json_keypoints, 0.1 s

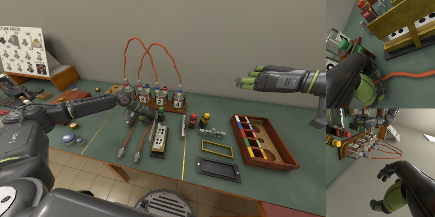R 528 -223 286, 88 19 -43, -20 98 2, 53, tips 15 13 125, 24 81 125, 6 81 125, -10 40 66, -21 39 60. L 463 178 -3, 0 0 -100, -38 93 0, 0, tips 18 -34 106, 19 -51 108, 7 -44 65, -9 -41 57, -21 -40 52. Base. Head 13 45. Camera 101 17 510, 69 15 -71, 22 -98 0
{"right": {"points": [422.4, -245.9, 338.0, 535.6, -258.7, 285.4, 520.6, -187.0, 286.8], "thumb": [14.8, 12.7, 124.5], "index": [23.7, 80.8, 125.5], "middle": [6.1, 81.1, 125.3], "ring": [-9.8, 40.4, 66.1], "little": [-21.3, 39.3, 59.7]}, "left": {"points": [462.2, 178.0, 117.0, 458.9, 187.0, -3.1, 466.4, 168.5, -3.0], "thumb": [17.8, -34.3, 106.5], "index": [19.1, -51.4, 108.2], "middle": [6.6, -43.8, 64.7], "ring": [-9.5, -41.0, 57.4], "little": [-21.3, -40.4, 52.2]}, "base": [0.0, 0.0, 0.000], "head": [0.219, 0.785]}

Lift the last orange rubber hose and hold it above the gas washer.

{"right": {"points": [422.8, -245.8, 337.9, 536.1, -258.8, 285.3, 521.0, -186.6, 286.6], "thumb": [14.9, 12.4, 124.5], "index": [23.6, 81.0, 125.5], "middle": [6.6, 81.3, 125.3], "ring": [-9.8, 40.5, 65.5], "little": [-21.4, 39.3, 59.3]}, "left": {"points": [459.6, 180.0, 136.8, 456.4, 189.1, 16.8, 463.9, 170.6, 16.8], "thumb": [18.0, -39.5, 103.0], "index": [20.4, -44.1, 103.8], "middle": [6.6, -44.8, 62.7], "ring": [-10.5, -42.0, 56.4], "little": [-21.3, -41.4, 51.2]}, "base": [0.0, 0.1, 0.000], "head": [0.216, 0.785]}
